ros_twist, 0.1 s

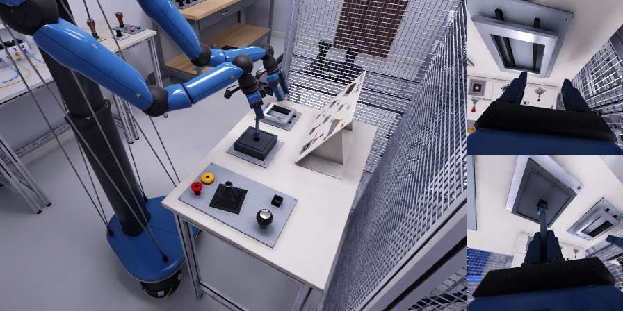R 534 184 169, 30 15 -94, -44 90 0, 14. L 590 509 82, 50 -13 -86, 25 97 -1, 70. Base. Camera 686 -707 786, -20 70 -68, 96 28 0

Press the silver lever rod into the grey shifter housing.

right_twist: {linear: {x: 0.008, y: 0.012, z: -0.050}, angular: {x: -0.02, y: 0.09, z: -0.09}}
right_gripper: {position: 0.007}
left_twist: {linear: {x: 0.000, y: 0.000, z: 0.000}, angular: {x: 0.00, y: 0.00, z: 0.00}}
left_gripper: {position: 0.070}
cmd_vel: {linear: {x: 0.000, y: 0.000}, angular: {z: 0.00}}
